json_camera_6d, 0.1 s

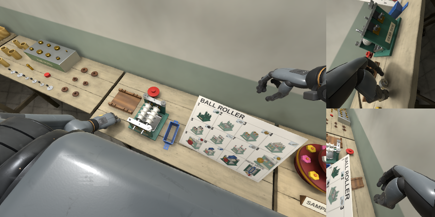R 375 -55 491, 1 50 87, -29 -83 48, 21, tips 17 28 123, 25 66 125, 6 65 125, -13 40 67. L -292 80 788, -10 10 99, -86 49 -14, 25, tips 17 -18 124, 26 -75 125, 6 -44 75, -13 -40 67. Base. Head 22 60. Camera 1548, 0 -50 -87
{"right": {"position": [0.375, -0.055, 0.491], "rotation": [-0.957, 0.259, -0.134, -0.291, -0.829, 0.478], "gripper": 0.021, "thumb": [0.017, 0.028, 0.123], "index": [0.025, 0.066, 0.125], "middle": [0.006, 0.065, 0.125], "ring": [-0.013, 0.040, 0.067]}, "left": {"position": [-0.292, 0.080, 0.788], "rotation": [0.503, 0.863, -0.038, -0.858, 0.494, -0.143], "gripper": 0.025, "thumb": [0.017, -0.018, 0.124], "index": [0.026, -0.075, 0.125], "middle": [0.006, -0.044, 0.075], "ring": [-0.013, -0.040, 0.067]}, "base": [0.000, 0.000, 0.000], "head": [0.379, 1.051]}

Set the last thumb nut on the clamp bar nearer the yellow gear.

{"right": {"position": [0.375, -0.054, 0.491], "rotation": [-0.957, 0.258, -0.135, -0.291, -0.829, 0.478], "gripper": 0.021, "thumb": [0.017, 0.028, 0.123], "index": [0.025, 0.066, 0.125], "middle": [0.006, 0.065, 0.125], "ring": [-0.013, 0.040, 0.066]}, "left": {"position": [-0.293, 0.080, 0.788], "rotation": [0.515, 0.846, -0.135, -0.854, 0.494, -0.164], "gripper": 0.025, "thumb": [0.017, -0.018, 0.124], "index": [0.026, -0.075, 0.125], "middle": [0.006, -0.044, 0.074], "ring": [-0.013, -0.040, 0.066]}, "base": [0.000, 0.000, 0.000], "head": [0.379, 1.050]}
